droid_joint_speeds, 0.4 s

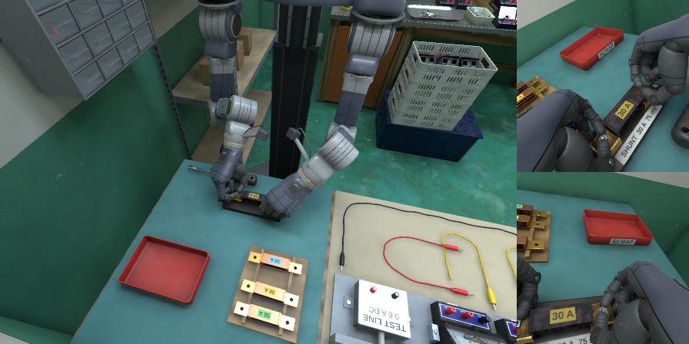R joints 8 12 -42 114 -18 -89 68, 463 -61 35, 19 32 -93, 85 -52 0, 0, tips 18 34 106, 19 56 108, 6 43 74, -10 40 66, -21 39 59. L joints -4 20 -3 101 32 -90 -8, 462 36 36, -19 -32 -93, -86 52 0, 0, tips 17 -34 106, 19 -56 108, 6 -43 74, -10 -40 66, -21 -39 59. Torso joints 522. Base. Camera 847 106 633, -62 -17 -77, -25 97 0

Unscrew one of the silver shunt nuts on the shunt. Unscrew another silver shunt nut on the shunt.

[0.65, 0.08, 0.15, -0.09, 1.55, 0.35, -1.96, 1.00, 0.003, 0.010, -0.003, 0.003, -0.012, -0.005, 0.000, 0.000, -0.011, 0.000, 0.000, -0.011, 0.002, -0.001, -0.007, -0.43, -0.40, -0.15, 0.50, -1.34, 0.41, 1.78, 1.00, 0.000, -0.010, -0.006, 0.003, 0.010, -0.005, 0.000, 0.000, -0.009, 0.000, 0.000, -0.009, 0.003, -0.003, -0.009, 0.000, 0.000, 0.000, 0.000]
